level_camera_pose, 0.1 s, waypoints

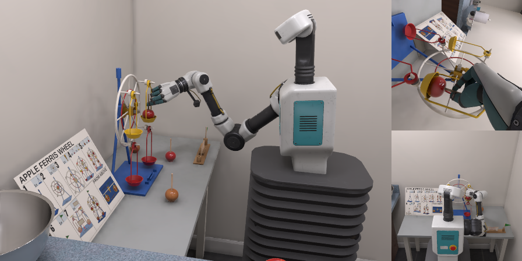R -177 430 1522, -88 45 13, -18 -5 -98, 0, tips 15 39 125, 16 55 126, 7 44 67, -10 41 59, -22 41 54. Base. Camera 738, 1 34 94, 100 -4 0
R456607630412545513482495402000t500500500i500500500m500500500r500500500l500500500 B500500500

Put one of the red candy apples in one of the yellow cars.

R456608631411544514482496402000t499506498i501494498m500500501
